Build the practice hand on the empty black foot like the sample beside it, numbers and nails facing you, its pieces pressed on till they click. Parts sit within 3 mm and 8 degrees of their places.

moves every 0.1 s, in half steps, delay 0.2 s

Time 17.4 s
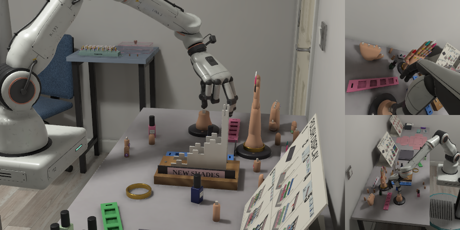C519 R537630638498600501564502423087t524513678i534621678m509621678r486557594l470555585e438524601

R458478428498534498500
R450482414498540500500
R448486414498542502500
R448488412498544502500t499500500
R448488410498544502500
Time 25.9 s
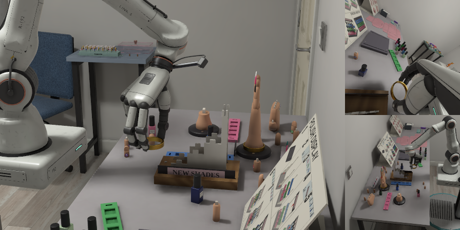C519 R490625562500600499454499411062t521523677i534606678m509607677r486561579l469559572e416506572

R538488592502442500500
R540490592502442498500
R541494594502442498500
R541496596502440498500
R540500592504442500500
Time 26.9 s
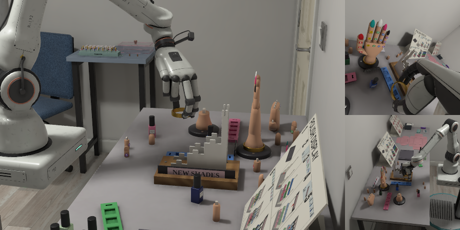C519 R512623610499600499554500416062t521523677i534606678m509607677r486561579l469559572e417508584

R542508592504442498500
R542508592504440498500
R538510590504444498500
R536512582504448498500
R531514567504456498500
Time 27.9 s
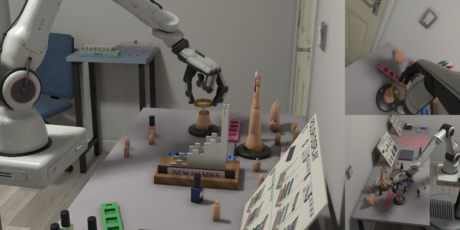C519 R529630649499600499599501484062t521523677i534606678m509607677r486561579l469559572e426514593

hold
hold
R500520500500500502500
R502544500500500504500
R500556500
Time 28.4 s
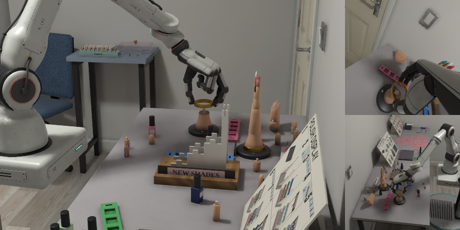C519 R529630649500600500599500484062t521523677i534606678m509607677r486561579l469559572e426514593

R498552498
R498546498
R500538498
R500530500
R498524500
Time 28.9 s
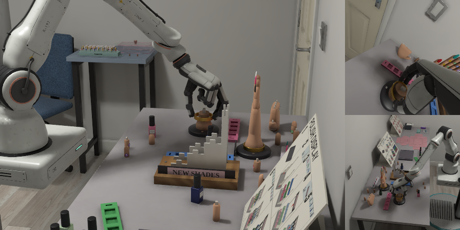C519 R529645649498600500599502484062t521523677i534606678m509607677r486561579l469559572e432518597

R498520498
R498518498
R498510498
hold
hold
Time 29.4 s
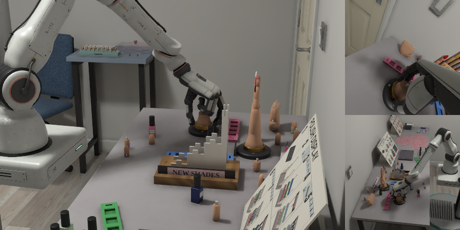C519 R529651649498600500599502484062t521523677i534605678m509607677r486561579l469559572e434520599

Rt500508499i500495500m500497500
Rt500503500i500498500m500499500
Rt500499500i500501500m500501500
Rt500499500m500501500
Rt500498500i500503500m500502500
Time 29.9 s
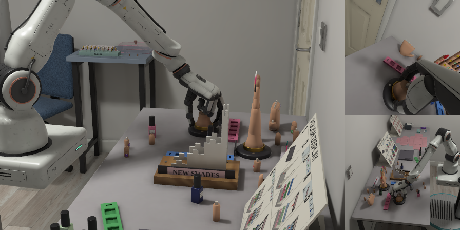C519 R529651649498600500599502484063t521522677i534606678m509607678r486561579l469559572e434520599

Rt500498500i500503500m500503500
Rt501495500i500508500m500507500r500499502l500499502
Rt501492500i500514500m500512500r500500505
Rt500494500i500515500m500513500r500499506l501497507
Rt500497500i500509500m500511500r500495506l501498505
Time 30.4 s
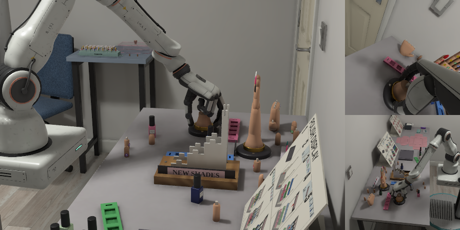C519 R529651649498600500599502484072t521518677i534611678m509612677r486561581l469559573e434520599

Ri499500500m500504500r500496506l502497505
Ri500497500m500498500r500500505l501499506
Ri500497500m500496500r500501505
R498494500r500500503
R498490500r500499502
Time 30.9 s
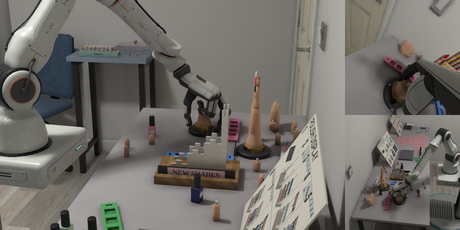C519 R529651649498600500599502484086t521513677i534620678m509621677r486558591l470555583e434520599

R498476498r500500502l500500501
R498460498
R498444498
R498438498
R498450498
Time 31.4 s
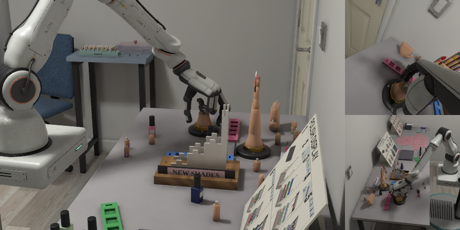C519 R529645649498600500599502484085t521513677i534620678m509620677r486557594l470555585e431517597

R498466498
R500482500
hold
R498500498
hold
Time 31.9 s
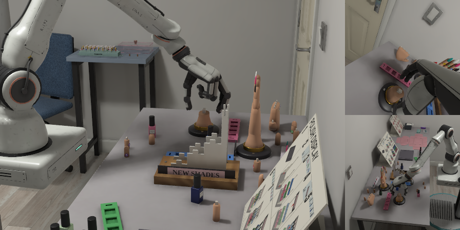C519 R529635650498600500599502484085t521513677i534620678m509620677r486558594l470555585e428515594

R498496498t500502499i500497500m500498500
R498486498t500507499i500491500m500492500
R498478498t500511500i500488500m500488500
Rt500512500i500488500m500488500
R500494498t500510500i500495500m500491500
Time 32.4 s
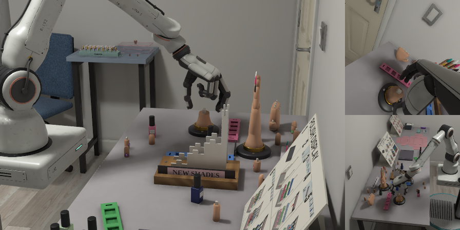C519 R529633649498600500599502484067t521522676i534609678m509610677r486558594l470555585e427515594

Rt500502500i500495500
Rt500502500
Rt500498500i500501500m500501500
Rt500508499i500497499m500496499r500500498l501501499 B503508505
Rt500501500i500499500m500499500r500499500l501500500 B507522513
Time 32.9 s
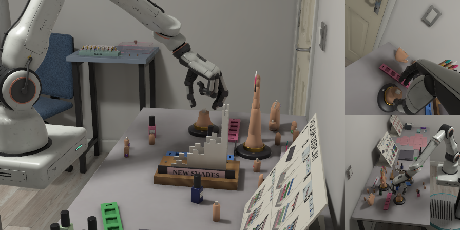C519 R529633649498600500599502484055t522527676i534604678m509604677r486558594l470555585e427515593

R500500504t500505500i500497500m500498500r500500499 B510535520
Rt501514498i499493499m500494499r500500497l500500497 B511540522
Rt500499500i500501500m500501500r499500500l500501500 B510534519
Rm500502501l500500501 B506519511
Rr500500502
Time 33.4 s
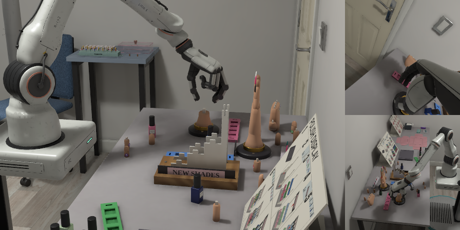C519 R532633676498600499600502491043t522536676i533600677m509600677r486557592l470556583e434515612

hold
hold
hold
hold
hold
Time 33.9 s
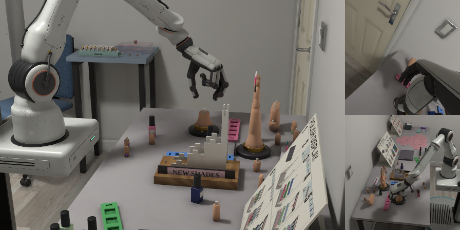C519 R532633676498600500600502491052t521530676i534603678m509603678r486557594l470555585e434514613

hold
R518486491500502500500
R539474484500504500500
R565470477500506500500
R581476470500508498500
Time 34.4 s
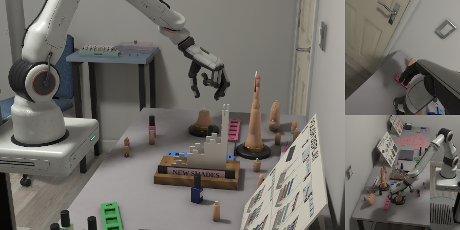C519 R536630674498600500599502490052t521530676i534603678m509603678r486557594l470555585e436515612

R590480466500508498500
R592480466502510498500
R594482465502510498500
R594484465500510496500
R594490465500510496500
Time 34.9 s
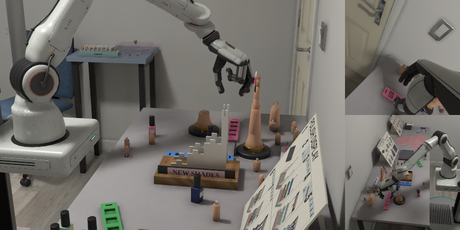C519 R563625665498600500598502481052t521530676i534603678m509603678r486557594l470555585e448522613

R593494468500508496500
R591500468500508496500
R587504470500508496500
R567508475500508496500
R545510482
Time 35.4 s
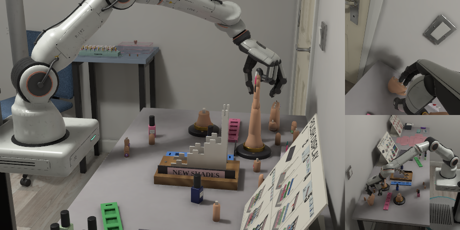C519 R586625658498600500596502474052t521530676i534603678m509603678r486557594l470555585e464536615

R524508491500502496500
R506504498
R498500500
hold
hold
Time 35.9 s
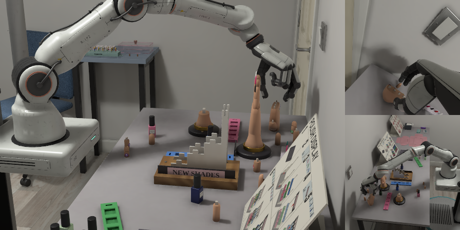C519 R593627655500600500596500472052t521530676i534603678m509603678r486557594l470555585e468542615

hold
R498520500500502500500
R498542500
R498554500
R498544498
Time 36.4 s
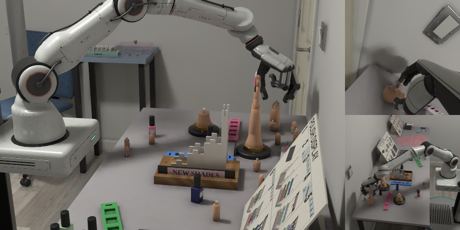C519 R593634656500600500596500471052t521530676i534603678m509603678r486557594l470555585e469543616

R498526498
R498510498
hold
hold
hold
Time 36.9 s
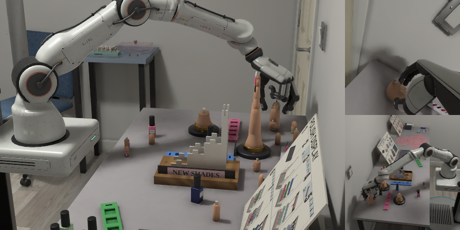C519 R593639655500600500596500471052t521530676i534603678m509603678r486557594l470555585e470545616

Rt500505500i500496500m500495500
R498498500
Rm500495500
Rt500503500i500496500m500495500
Rt500503500m500495500
Ri500496501m500495500
Rt500503500i500496500m500495500
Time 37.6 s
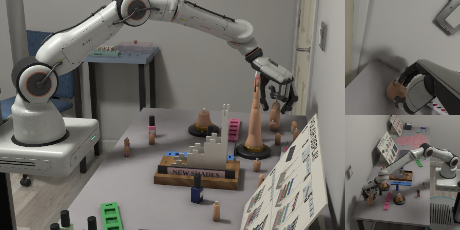C519 R593639656500600500596500471040t522535676i534598678m509596678r486557594l470555585e470545616

Rt500503500i500495500m500495500
Rt500503501i500494500m500495500
Rt500503500m500495500
Rt500504500i500495500m500495500
Rt499505500i500494500m500498500
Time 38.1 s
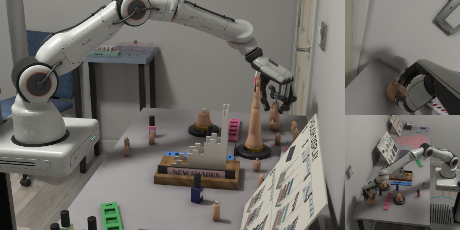C519 R593639656500600500596500471027t522540677i534590678m509587678r486557594l470555585e470545616

Rt499500500i500494500m500500499
Rt500502499i500499499m500498499
Rt501511497i499496498m500493497r500500498l500500498
Rt502521494i498493497m500489496r500500496l501500496
Rt503527492i498489496m499487495r500500496l501501496
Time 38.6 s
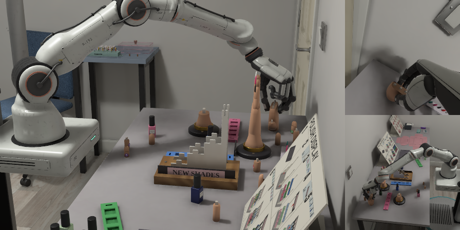C519 R593639656500600500596500471024t521541677i534586678m509586678r486557593l470555584e470545616

R498496498t502525492r500500496l501501496
Rt502524493i498488496r500500496l501501496
Rr500500496
Rr500501496l500501497
Rr499501496l500501497
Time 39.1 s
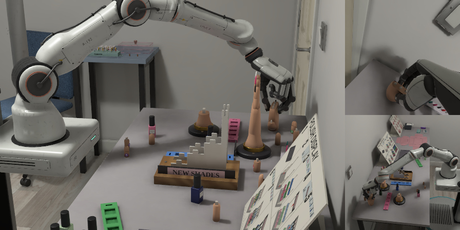C519 R593639656500600500596500471021t522543676i533586678m509585678r486557587l470556578e470545616

hold
Rr499501496l500501497
hold
hold
Rr500502499l500501499
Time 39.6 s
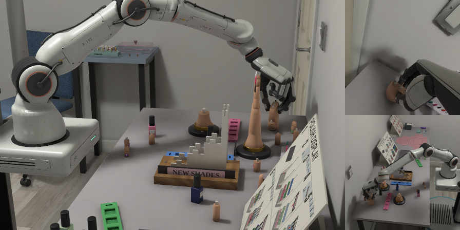C519 R593639656500600500596500471021t522543676i533586678m509585678r486558581l469558574e470545616

hold
hold
R498478498r500502499
R494458498500502500500
R472438493500514500500
R443436487500526500500
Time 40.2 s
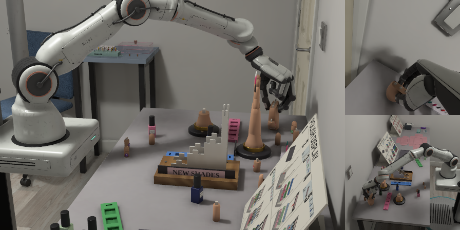C519 R592634655500600500595500469021t522543676i533586678m509585678r486561579l469559572e469544616

R421438480500538500500
R407452476500548502500
R397464475500552502500
R397468473498554502500
R394470471498558504500
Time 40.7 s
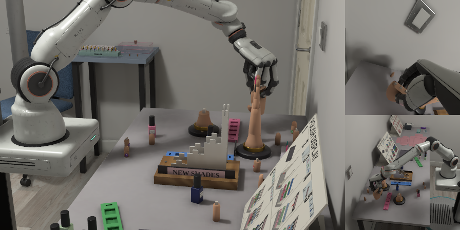C519 R572621651502600502579500438021t522543676i533586678m509585678r486561579l469559572e456529615

R395474473498560506500
R401476473498560506500
R403476475498564506500
R411478476498564506500
R417480480498564506500
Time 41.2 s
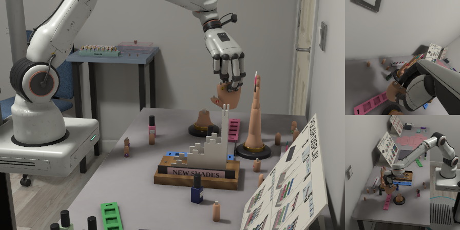C519 R543613643502600501528501404021t522543676i533586678m509585678r486561579l469559572e447522615

R427484483498562506500
R435486485498564504500
R445490487500564504500
R455494490500564506500
R464496496500564506500
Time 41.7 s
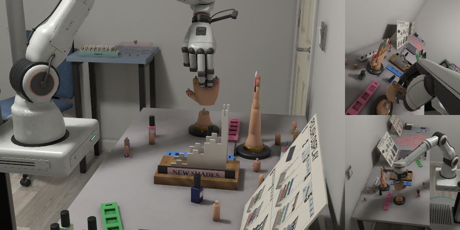C519 R528609640502600500476501403021t522543676i533586678m509585678r486561579l469559572e447522614

R474498501500562504500
R482498503500564502500
R488498507500564502500
R496500508502562504500
R505502514502564502500
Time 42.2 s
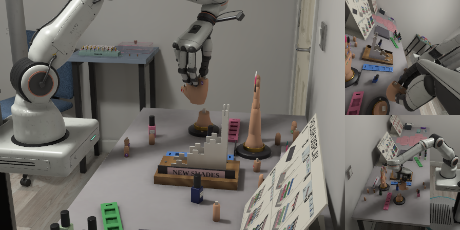C519 R522609641501600499426500433021t522543676i533586678m509585678r486561579l469559572e454527614

R511502516502564502500
R513502517502562502500
R517504519502560500500
R519504521502560500500
R517504519504548500500
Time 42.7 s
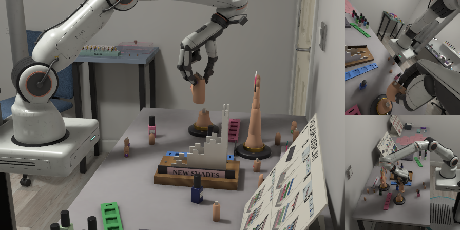C519 R525610647500600499400500490021t522543676i533586678m509585678r486561579l469559572e464535612

R515506511504536500500
R506504506504520498500
R502502500502508498500
hold
hold
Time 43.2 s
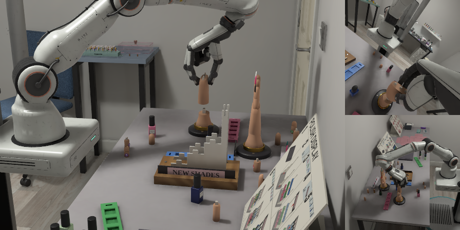C519 R528611649500600499401500513021t522543676i533586678m509585678r486561579l469559572e467537610

hold
R498514496504500498500
R498528494
R498526494504500498500
R498518498
R498512498
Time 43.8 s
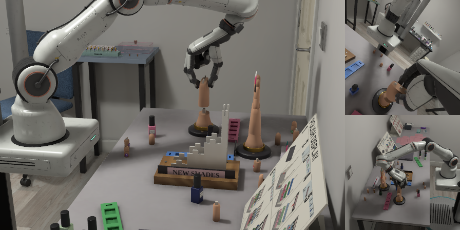C519 R528616649501600502401501513021t522543676i533586678m509585678r486561579l469559572e466536609

R498512498
R498512498
R498512498
hold
R498500498
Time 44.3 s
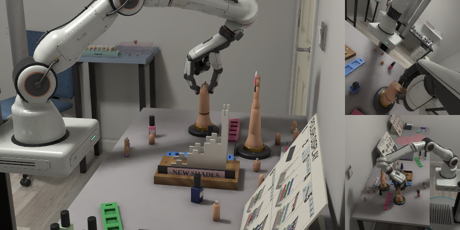C519 R528620649501600502401501513021t522543676i533586678m509585678r486561579l469559572e467537609

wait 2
Rt500512497i499495499m500494498
Rt500499500i500499500m500499500
Ri500501500m500501500
Rt500499500i500502500m500502500
Rt500499500i500503500m500502500
Rt500498500i500503500m500503500
Rt500492500i500509500m500511500r500498505l501498503
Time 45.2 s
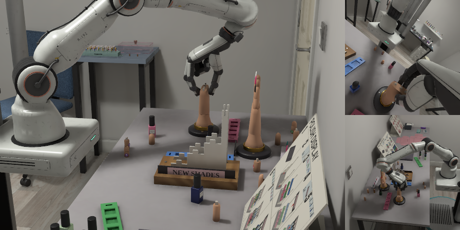C519 R528621649501600502401501513026t522540677i533588678m509587678r486561579l469559572e467537609

Rt500487500i500514500m500516499l501497505
Rt500491500r500497510l501497508
Rt500497500m500506500r500499506l500499505
Rr500500505l500500504
Rr500500503l501500502
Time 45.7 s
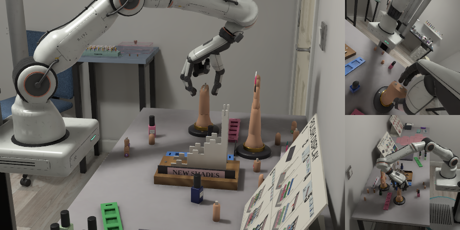C519 R528621649501600502401501513053t521529677i533603678m509603678r486558589l469556580e467537609

R496488498l501500502
R496470498498500500500r500500503l501500502
R490456500r500499502l500500502
R478454503r500499502
R466464504498500502500l500499501
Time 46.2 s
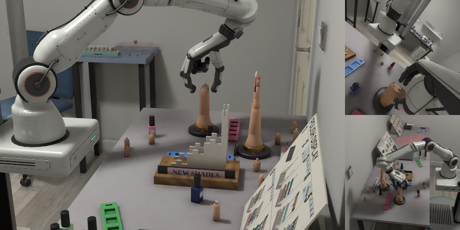C519 R527616649501600501401501513052t521530677i533603678m509603678r486558593l470556583e466535609

R458484504
R466502504
R482512501
R494520498
R498524498
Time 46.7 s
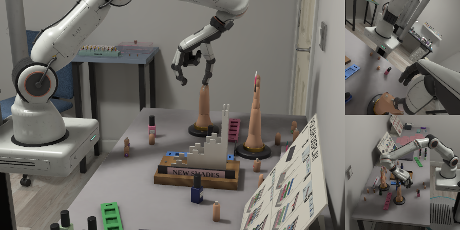C519 R520613650501600500401500513052t521530677i533603678m509603678r486557594l469555584e460529609

R498528498
R498542498
R496548498t500498501
hold
Rt500496502
